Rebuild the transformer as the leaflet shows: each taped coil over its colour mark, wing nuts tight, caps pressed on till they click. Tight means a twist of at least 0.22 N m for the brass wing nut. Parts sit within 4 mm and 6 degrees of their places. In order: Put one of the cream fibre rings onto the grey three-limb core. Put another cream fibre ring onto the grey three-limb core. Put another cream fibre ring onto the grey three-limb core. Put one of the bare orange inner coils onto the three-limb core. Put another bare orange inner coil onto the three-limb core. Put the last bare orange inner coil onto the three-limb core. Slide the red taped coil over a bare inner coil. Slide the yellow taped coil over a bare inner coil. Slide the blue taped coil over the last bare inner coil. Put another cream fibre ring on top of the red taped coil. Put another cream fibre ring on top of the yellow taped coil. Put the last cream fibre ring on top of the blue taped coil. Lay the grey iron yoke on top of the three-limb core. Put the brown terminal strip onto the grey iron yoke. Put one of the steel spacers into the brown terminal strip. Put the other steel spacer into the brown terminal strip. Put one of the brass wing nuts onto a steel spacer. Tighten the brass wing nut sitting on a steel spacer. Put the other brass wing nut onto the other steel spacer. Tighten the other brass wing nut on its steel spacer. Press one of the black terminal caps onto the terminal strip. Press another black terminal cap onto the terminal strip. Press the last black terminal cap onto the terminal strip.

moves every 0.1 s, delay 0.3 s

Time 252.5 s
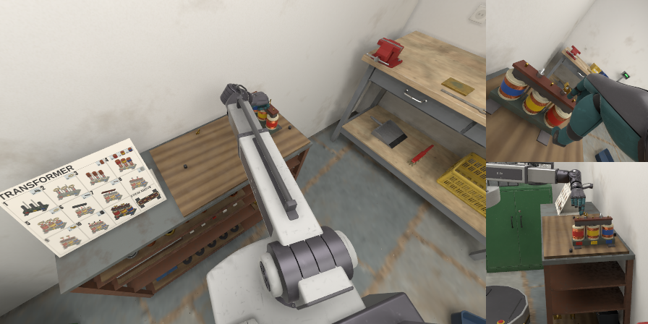C555 R520667442525596516579470554041t515505621i514585622m507536587r492531578l482532570e496625393

R504491502499494500500t501510490i501492490
R504494504498488501500t501510494i501491496
R506497505496481501500t501510497i501490499
R507499506495476501500t501510498i501490499
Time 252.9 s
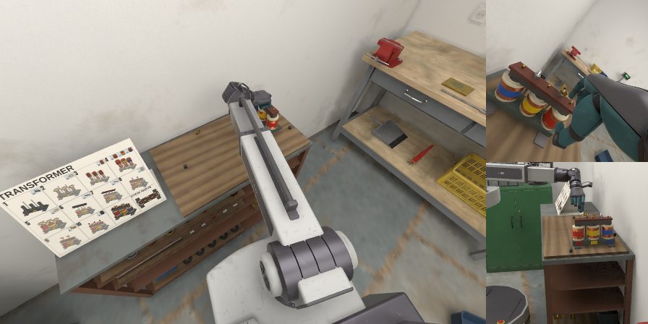C555 R521664442524596516577471556028t516515609i516579608m507536587r492531578l482532570e499622392

R507500507494474502500t501509499i501495499
R508500508494473502500t500501500i501496500
R508499508494472502500t500499500
R508498508494472503500t500499500i500498500
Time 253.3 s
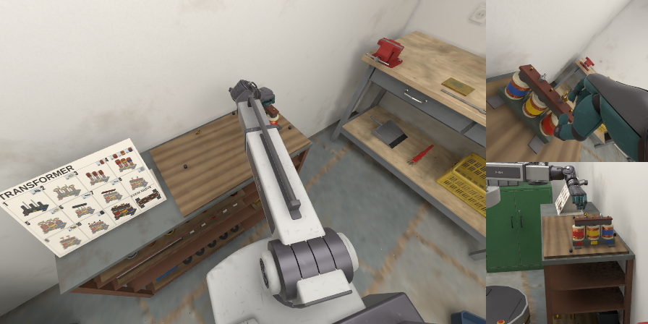C555 R523663445517597516557477579010t517527604i518568605m507536587r492531578l482532570e510619389

R508499508494472503500t500503500
R508500508494472502500t500501499i500497499r500500499
R507499509495472502500t500504498i501494497m500499497r500499497l501500498
R507499509495473503500t500501500i499500500m499500500r500500499l500501501
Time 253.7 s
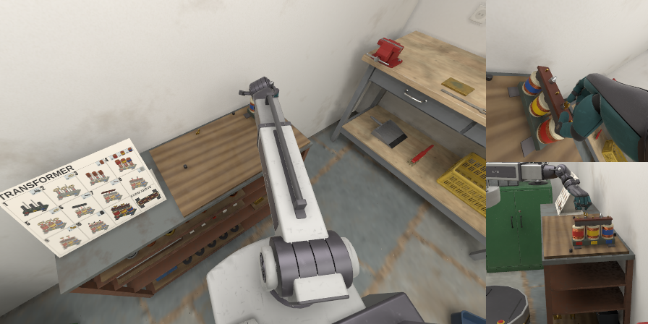C555 R526663448509599511520487597008t518528604i518565605m507536587r492531578l482532570e525616391

R507499508495475503500i500502501
R506499506495479502500t500500501
R504500505496483502500l500500501
R502500504497488502500
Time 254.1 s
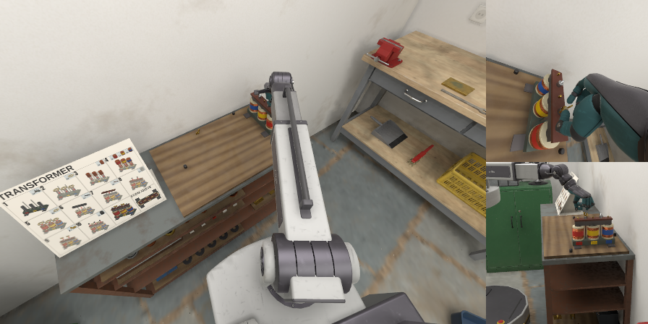C555 R529662451503600505479495598003t518531603i518562604m506536586r492531577l482532569e539613399

R502500503498492501500
R501500502499496500500
hold
hold
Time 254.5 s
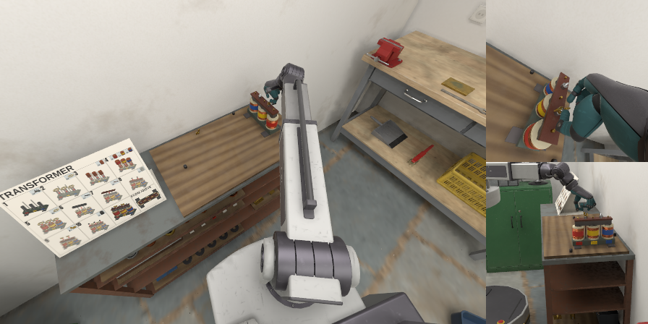C555 R530662453500600501457499590004t518531604i518564605m506536587r492531578l482532570e545612405

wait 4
R500506500
R500511499499500500500
R500511499
R500508500
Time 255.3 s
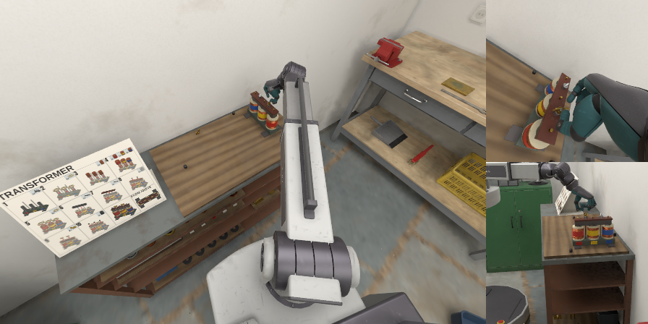C555 R530662453500600500455500589004t518531604i518564605m506536587r492531578l482532571e545613405

R500507501
R499507501
R499505500
hold
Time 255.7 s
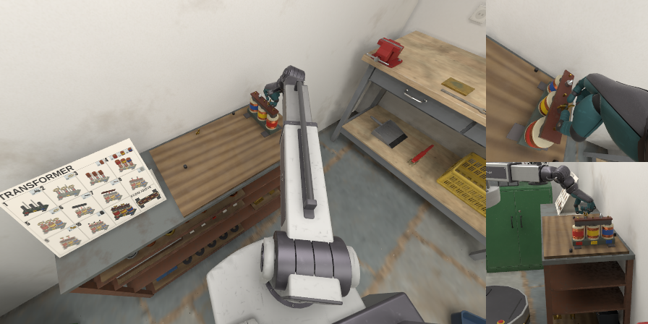C555 R530667452500600499455501589004t518531604i518564605m506536587r492531578l482532571e545616405

hold
R500500500500507500500
R500500500500515500500m501500500
R500500500500518500500
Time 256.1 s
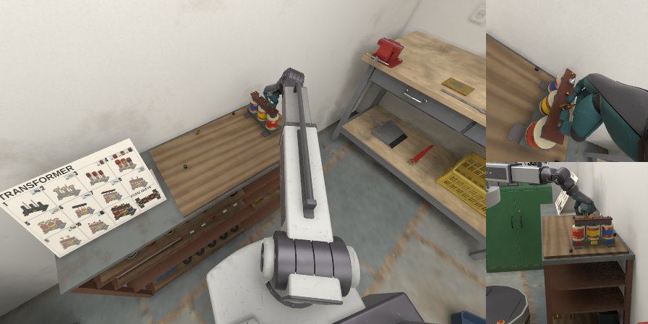C555 R530668452500600499455501589004t518531604i518564605m506536587r492531578l482532571e545617405

R500500501500518500500
R500500501500517500500m500500501
R500500500501517500500
R500500500500518499500m499500500
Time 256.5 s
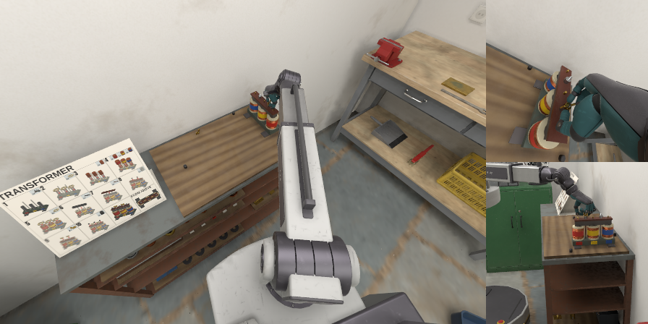C555 R530668452500600499476501597004t518531604i518564605m507536587r492531578l482532571e540617402

R499500500500518499500
R499500500500518500500
R500501500500518500500
R500501500500518499500t502500500
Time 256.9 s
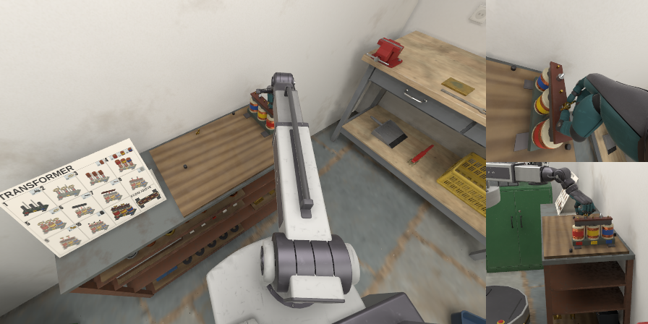C555 R530668452500600499503501600004t517531604i518565605m506536587r492531578l482532571e533617400

R500500500500518499500i499499499
R500500500500518500500t503500500
R500500500500517500500
R500500500500513500500
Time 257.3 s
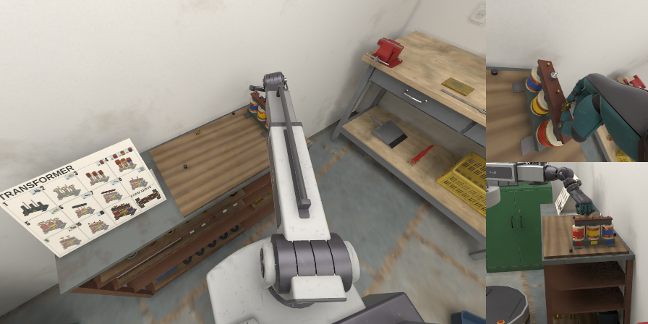C555 R530668452500600500530500595005t516531604i519565605m506536587r492531578l482532571e527617400

R500500500500508500500t503500500
R500500500500506500500t504500500
R500500500500506500500
R500500500500506500500
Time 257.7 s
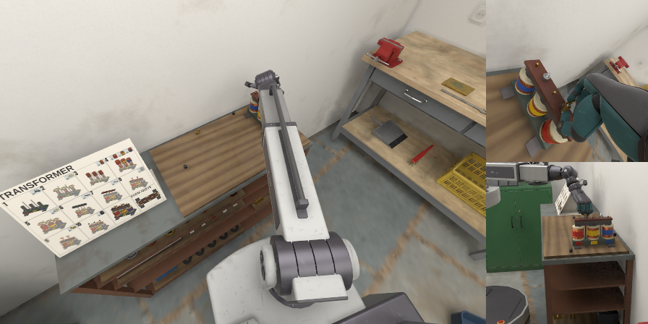C555 R530668452500600500550500587005t516531604i518565605m506536587r492531578l482532571e523617402

R500500500500507500500
R500500500500507500500t505501500
R500500500500506500500i499498500
R500500500500506500500
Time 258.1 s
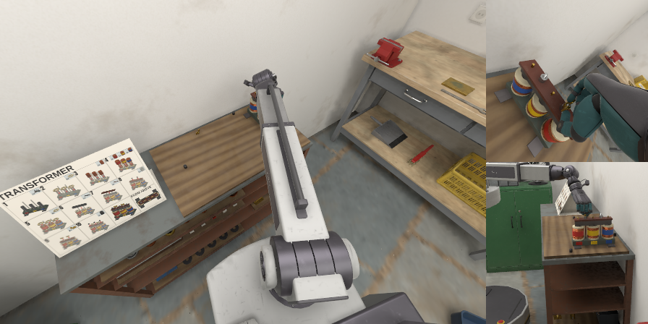C555 R530668452500600500557500582005t516531604i518565605m506536587r492531578l482532571e520617403

R500500500500507500500t505501500
R500500500500507500500i499498499
R500500500500506500500t505501500
R500500500500506500500
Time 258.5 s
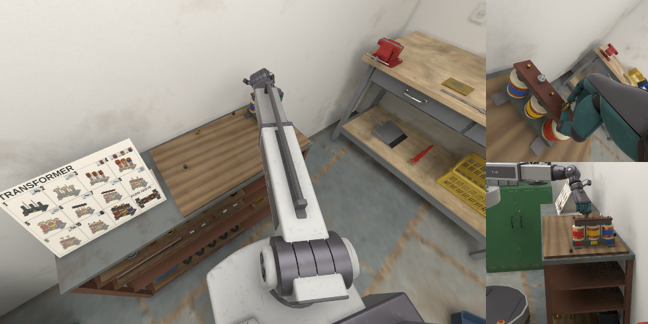C555 R530668452500600500565500576005t517531604i518565605m506536587r492531578l482532571e519617404

R500500500500507500500t506501500
R500500500500507500500
R500500500500506500500
R500500500500506500500
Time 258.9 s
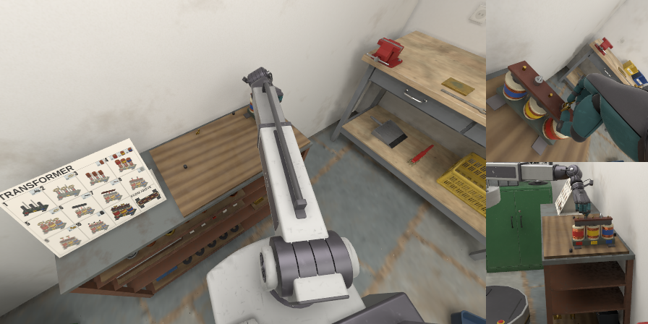C555 R530668452500600500571500570005t517531604i518565605m506536587r492531578l482532571e517617406

R500500500500507500500t506502500
R500500500500507500500
R500500500500507500500t506502499
R500500500500507500500
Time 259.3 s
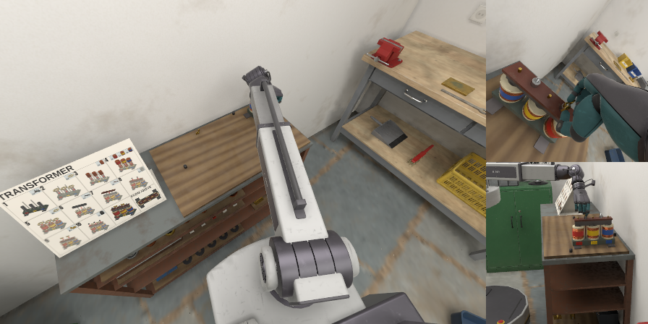C555 R530668452500600500577500564005t517531604i518565605m506536587r492531578l482532571e515617407

R500500500500507500500
R500500500500500500500
hold
Rt506503499
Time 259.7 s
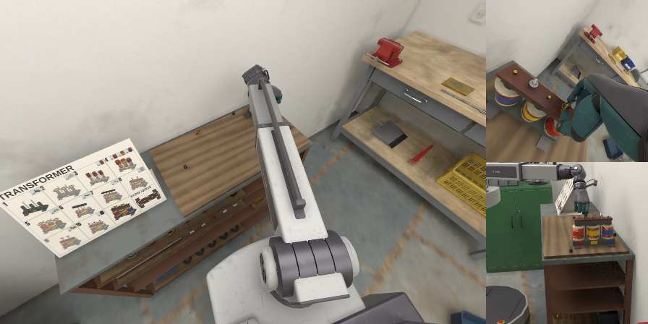C555 R530668452500600499583501556005t517531604i518565605m506536587r492531578l482532571e514617409

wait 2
Rt506502500
Rt506498500i499502499
R500499501t505494501i498507500
Rt505493501i498508499
Rt505492502i498508500
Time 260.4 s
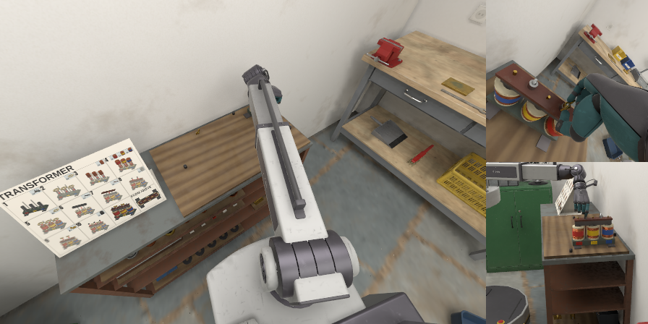C555 R530668452500600499582501557005t518531604i518565605m506536587r492531578l482532571e514617409

Rt499496500i498505500
Rt495499499i499501501
Ri500499501
R500499500
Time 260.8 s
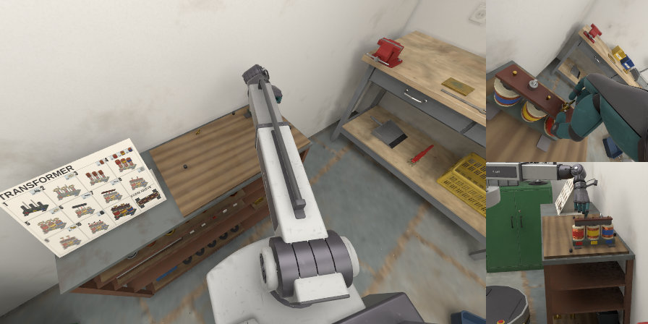C555 R530668452500600499582501557018t522522606i517574604m506536587r492531578l482532571e514617409

R500492500
R500482500i500499500
R493480499500494500500
R481484498500487500500
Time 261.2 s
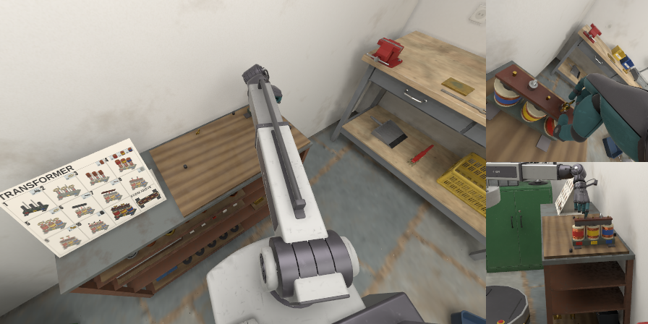C555 R530666452500600500582501557017t517523604i517573605m506536587r492531578l482532571e514616409

R465497495500484500500
R451510493500483500500
R444518492500484500500
R443522492500487500500
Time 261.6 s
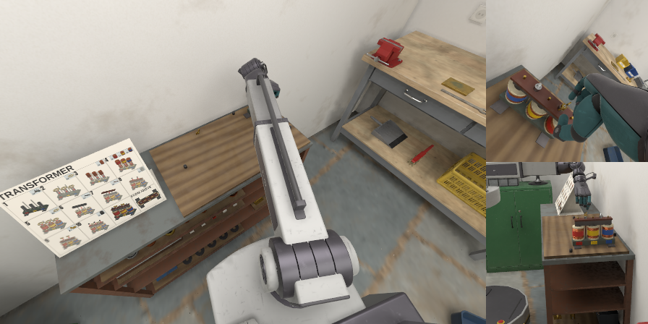C555 R521661450500600499572501569017t517523604i517573605m506536587r492531578l482532571e509611405

R443523493500488501500
R444524493500488501500
R445525492500489501500
R445526492500489501500
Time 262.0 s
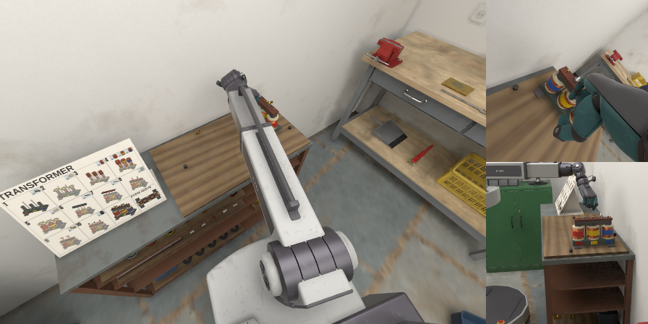C555 R496670446501600499555500583017t517523604i517573605m506536587r492531578l482532571e492618398

R445527493500489501500
R446528493500488501500
R449527493500488501500
R452526493500487501500
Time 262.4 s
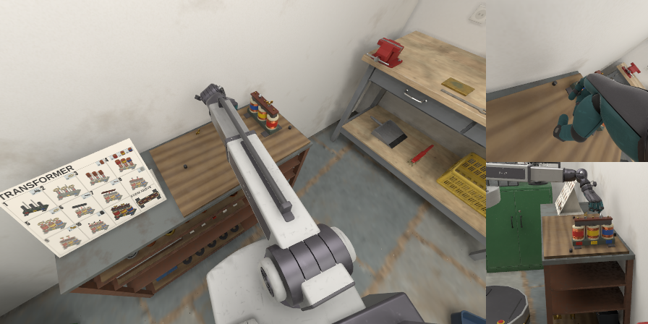C555 R471681442501600500540500592017t517523604i517573605m506536587r492531578l482532571e475628393

R460524495500487501500
R469522496500487501500
R480517497500489501500
R490510499500491501500
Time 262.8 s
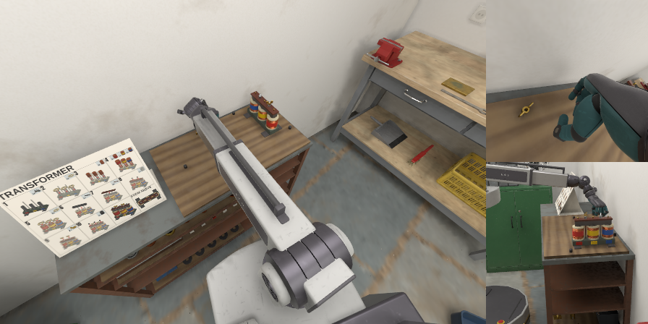C555 R450693438501600500522500598017t517523604i517573605m506536587r492531578l482532571e461638390

R497505501500495501500
hold
hold
R501500500500500500500
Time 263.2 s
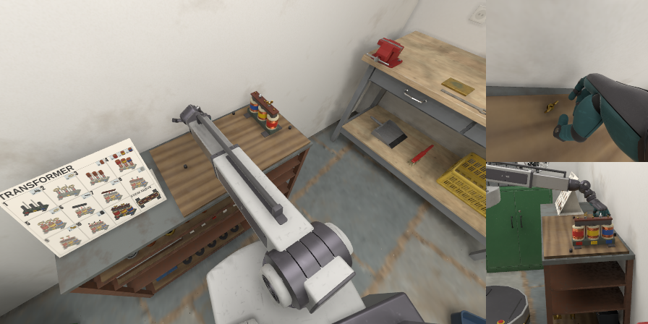C555 R444698437500600500508500600017t517523604i517573605m506536587r492531578l482532571e459643389

hold
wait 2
R491501497
R481503494500499500500
R481507495
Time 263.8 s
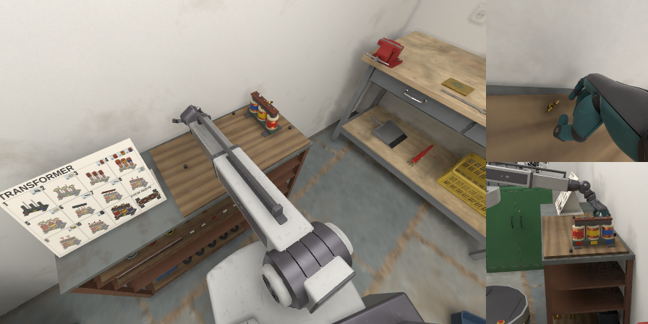C555 R444698437500600500508500600017t517523604i517573605m506536587r492531578l482532571e459643389

R486510496
R493513498
R499514500
R505509502
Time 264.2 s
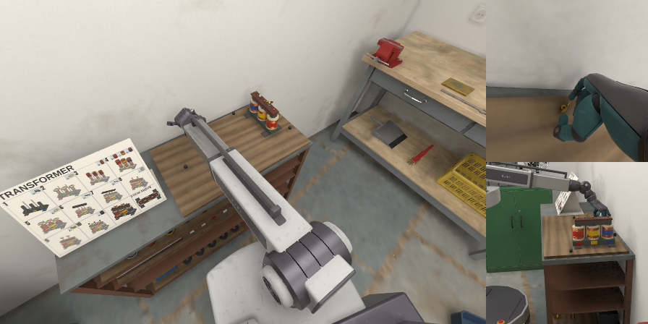C555 R437701434500600500507500600017t517523604i517573605m506536587r492531578l482532571e453645387

R508504502
R509501501
R510500499
R510499497
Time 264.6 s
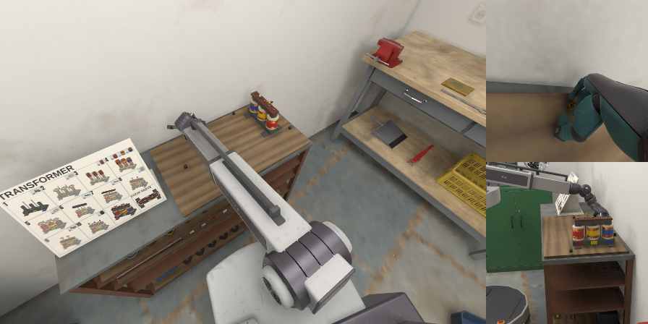C555 R438705434500600500507500600017t517523604i517573605m506536587r492531578l482532571e454649387

R509500496
R507500495
R506500494
R505500494
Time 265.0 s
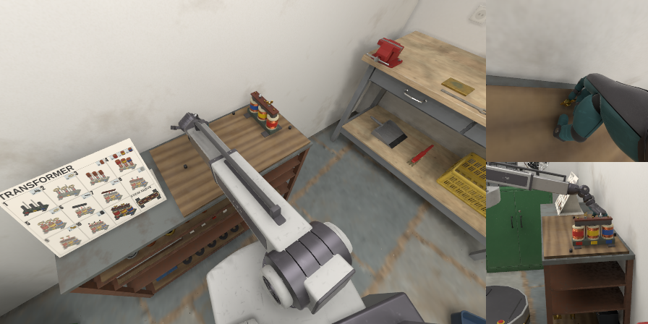C555 R442705433500600500507500600017t517523604i517573605m506536587r492531578l482532571e457649386

R504500495
R502500501
R501500507
R501499509
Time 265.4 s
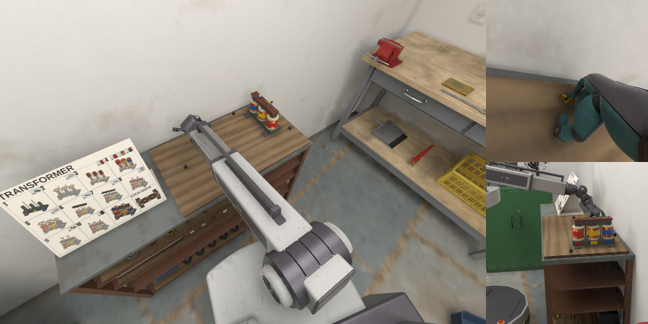C555 R444705430500600500507500600017t517523604i517573605m506536587r492531578l482532571e459649383

R502499509
R502500506
hold
hold
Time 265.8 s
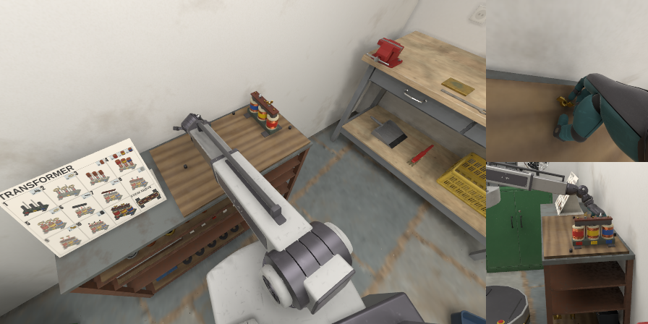C555 R444705434500600500507500600017t517523604i517573605m506536587r492531578l482532571e459649386

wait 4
R502500501t500503500i500496500
R504500501t500505500i501495500
R504500501i501495500
Rt500503500i501495500
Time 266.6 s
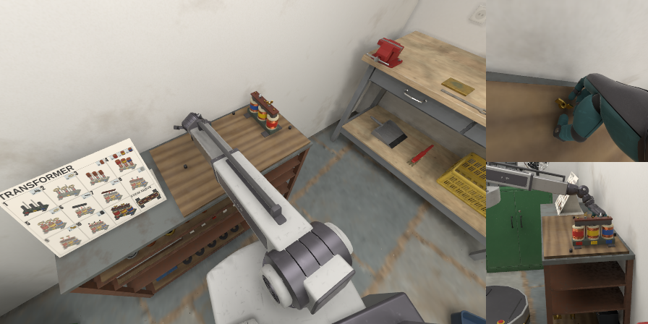C555 R444705434500600500507500600016t517523604i517572606m506536587r492531578l482532571e460649387

Rt500502500i500495499
Rt500502500i500495499
Rt500502500i500495499
Rt500503500i501495499
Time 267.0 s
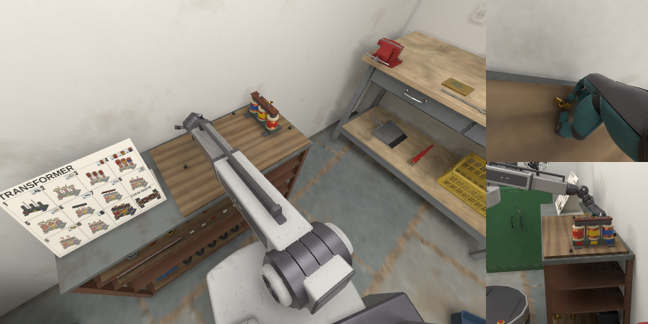C555 R445705434500600500507500600008t517528604i518566605m506536587r492531578l482532571e460649387

Rt500503500i501495499
Rt500504500i501495499
Rt500504500i500495499
Rt500504500i500495499
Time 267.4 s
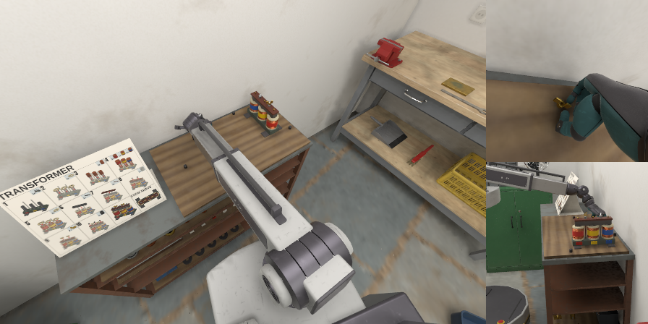C555 R445705434500600500507500600001t517532604i519559604m506536587r492531578l482532571e460649387

Rt500504500i500495499
Rt500504500
Rt500504499i500498499
Rt501501498i501497498
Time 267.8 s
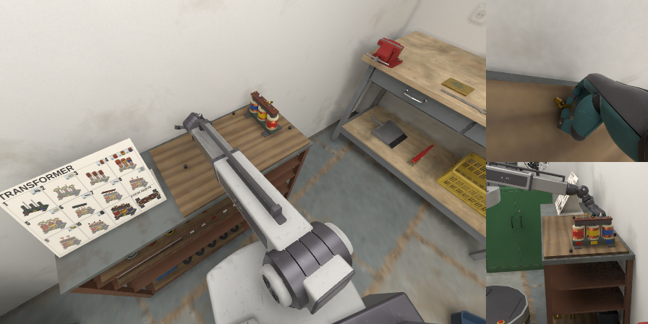C555 R445705434500600500507500600000t517536605i519554603m506536587r492531578l482532571e460649387

Rt501507495i502492494m501499497r500499497l501500498
Rt502513491i503487490m501498496r500499496l502499496
Rt502516490i503486489m500498496r500499496
Rt502516490i503486489m500498496r500499496l502499496
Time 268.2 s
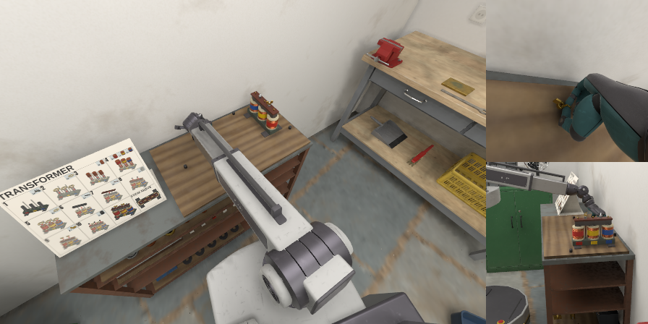C555 R445705434500600500507500600000t518538604i520552602m506536586r492531578l482532570e460649387

Rt502517489m500498496r500499496l502499496
R501496501500501500500m500499496r500499496l501499496
R501489501500502500500m500499496r500499496l501499496
R505483502500506500500m500499496r500499496l501500497
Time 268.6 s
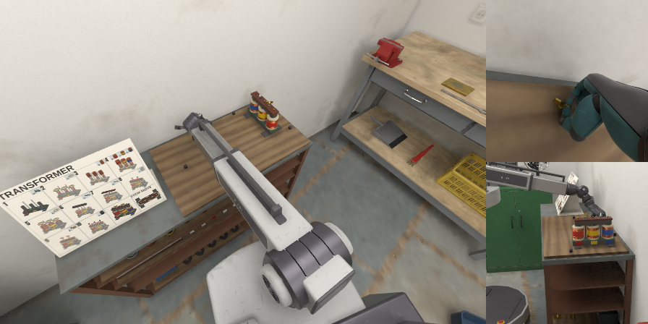C555 R445705434500600500507500600000t518539603i520551602m507533581r492530573l483531565e460649387

R514479505499514501500m500499496r500499496l501500497
R526475510499520501500m500499496r500499496
R538471515499522500500
R547468518498521500500m500500497r500500496l500501499
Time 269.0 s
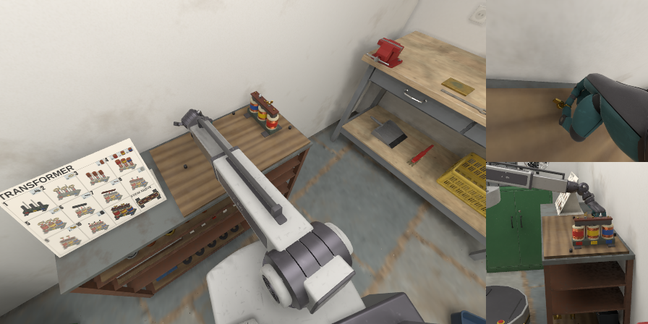C555 R448698435499600500519500598000t518539604i520552602m507532576r492528569l484530560e460643388

R551469519499520501500
R552470520499518500500
R553471520499517500500m500501498r499501498l500500499
R553473520499517500500
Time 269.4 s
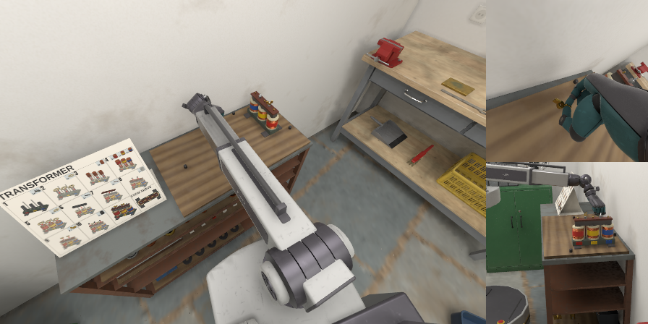C555 R467685443497600499549503587000t517539604i520552602m507532572r492528566l483531558e470631396

R553474520499517500500
R554475521500517500500
R554476521500518500500
R553477520499520500500
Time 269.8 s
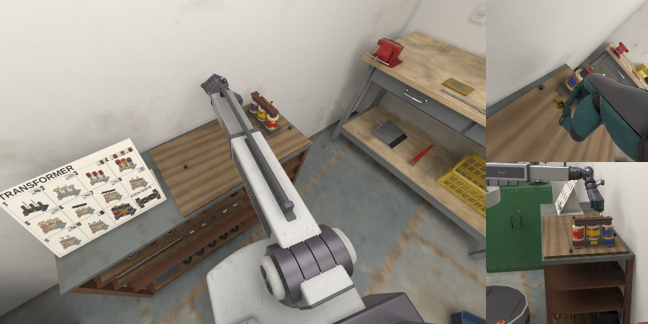C555 R489673452496600498570504572000t517539604i520552602m507533570r492529565l483531557e484620408

R550481518499521501500
R541487515500520501500
R527494510500519500500
R515500506500515500500
